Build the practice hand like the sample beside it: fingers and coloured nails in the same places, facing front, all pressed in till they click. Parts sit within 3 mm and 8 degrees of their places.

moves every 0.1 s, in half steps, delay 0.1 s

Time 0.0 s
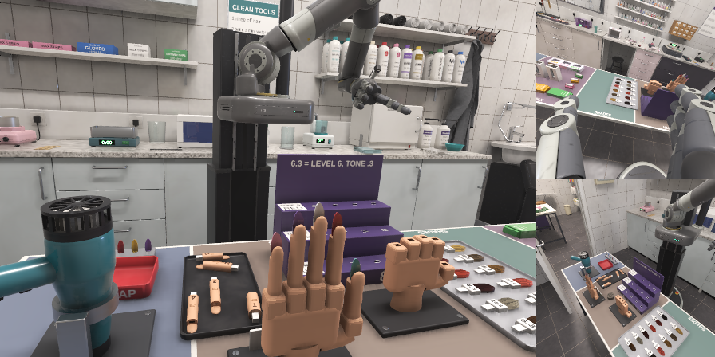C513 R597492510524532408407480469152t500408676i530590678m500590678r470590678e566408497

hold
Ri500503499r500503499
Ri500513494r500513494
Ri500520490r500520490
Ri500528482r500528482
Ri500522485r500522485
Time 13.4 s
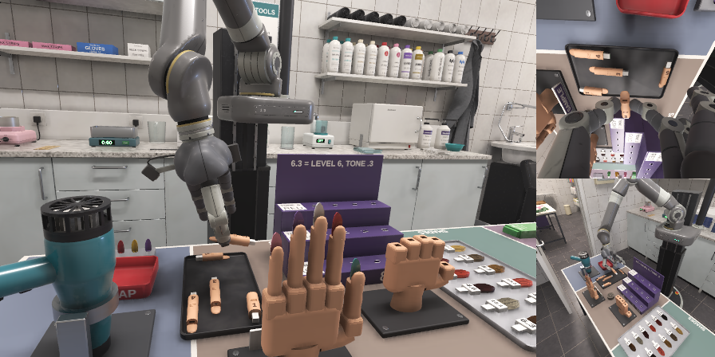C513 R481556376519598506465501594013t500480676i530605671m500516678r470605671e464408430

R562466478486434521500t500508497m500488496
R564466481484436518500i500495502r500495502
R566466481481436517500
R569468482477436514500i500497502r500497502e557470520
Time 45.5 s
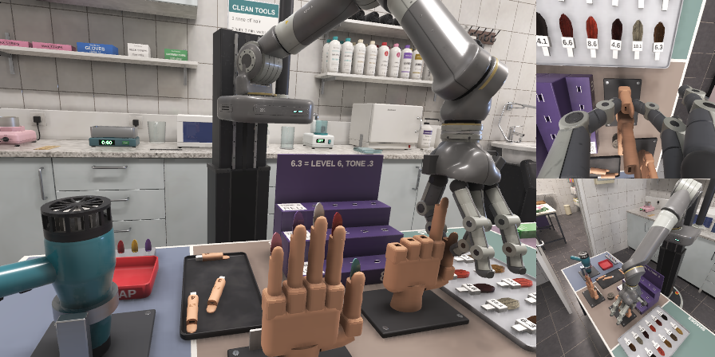C513 R580555369502600491524491403013t500482674i530595676m500519677r470594676e555423447

R500532500
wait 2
R500526500
R500520500
R499512502
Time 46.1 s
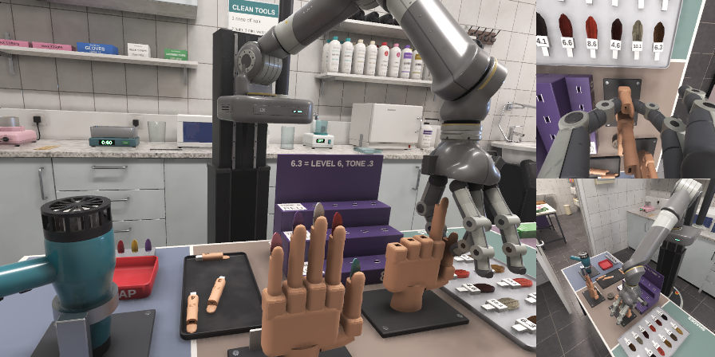C513 R580555369502600491524491403013t500482674i530595676m500519677r470594676e555423447

R499504502
R500498500
R500496500
R499494502
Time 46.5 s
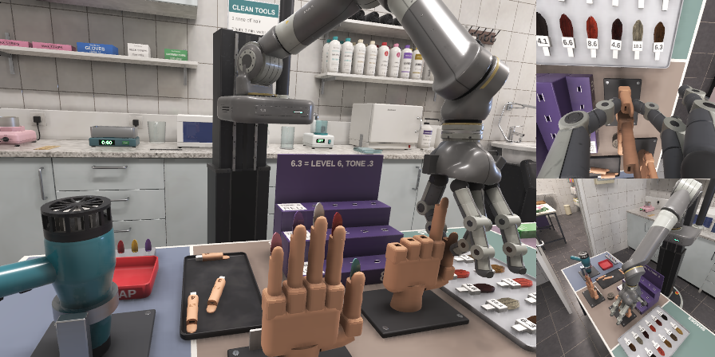C513 R580554369501600492524492403013t500482675i530595676m500519677r470594676e555423447

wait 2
Rt500517493m500473488
Rt500499500m500499500
Rt500499500m500501500
Rt500497500m500502500
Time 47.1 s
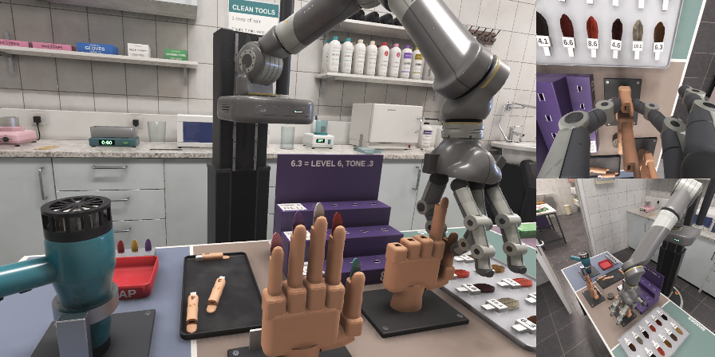C513 R580554369501600492524492403018t500480675i530595676m500521678r470594676e555422447

R500498500t500497499m500502499
Rt500493500i500509496m500504500r500509496
Ri500517491m500505500r500517491
Rt500495501i500517490m500503501r500517491
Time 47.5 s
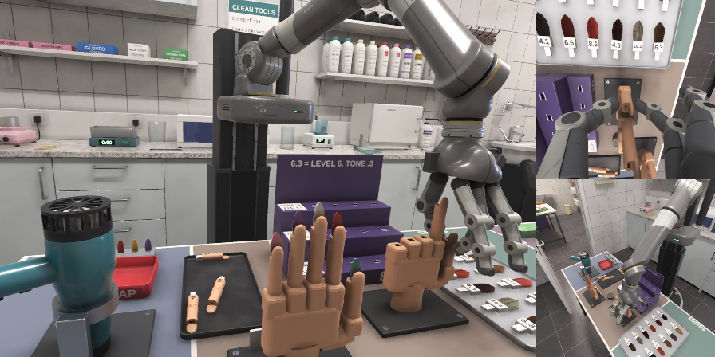C513 R580554369501600492524492403026t500475675i530602673m500525678r470602673e555422447

Ri500516489m500501500r500516490
Ri500515489r500515489
R500496500t500499500r500512491
R500488500t500499500i500507494r500508493
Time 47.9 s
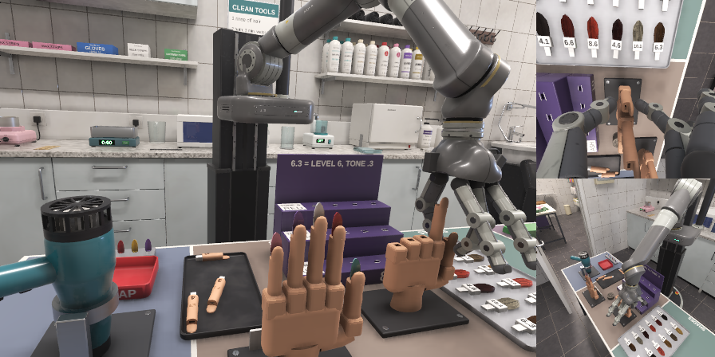C513 R580553369501600492524492403030t500473676i530622660m500526678r470621661e555422447

R500464500
R500432500i500502498r500502498
R497404497r500504496
R491388493500500500500e479446529
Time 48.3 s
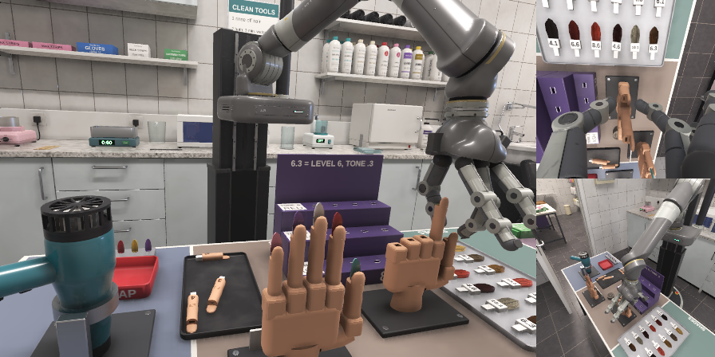C513 R580539369502600492524492403030t500472676i530625657m500526678r470621660e552414451

R480384488497500497500e472442532
R465386484495500496500r500503497e461436528
R436408482491500495500e448436523
R404442485489500495500e441438519
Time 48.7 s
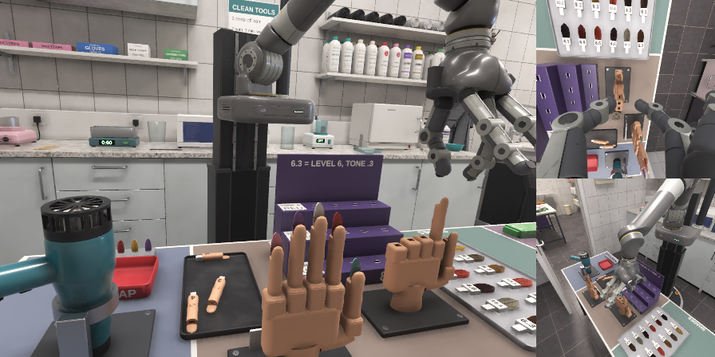C513 R574517366504599488524487404030t500472676i530625656m500526678r470621660e546404456

R386478493489500495500e438446514
R381504502488500497500r500503497
R381524510492500500500
R383534517493500502500
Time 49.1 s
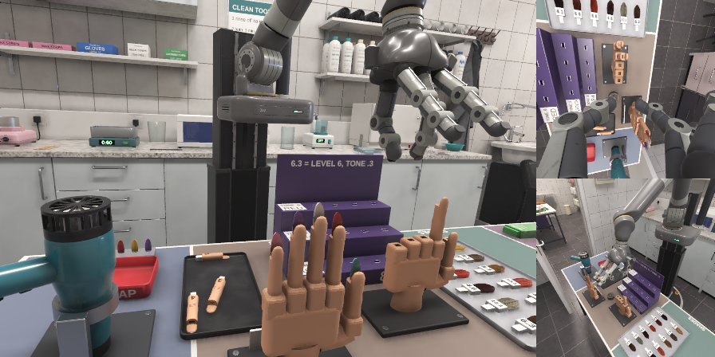C513 R546515365508597479523477405030t500472676i530625656m500526678r470620661e530390459

R386542520495500503500r500503497
R387546524497500503500
R390548527501500504500r500503497
R392550530r500503497
